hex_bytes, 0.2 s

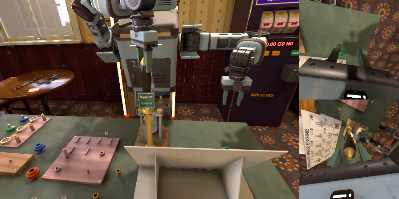R -25 167 561, 0 100 0, -46 -1 89, 52. L 366 384 658, 0 100 0, 98 0 -19, 50. Base. Camera 1346, -2 47 88, 100 5 0

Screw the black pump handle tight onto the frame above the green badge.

81782061B8008008008818008008008008008008B7800800800
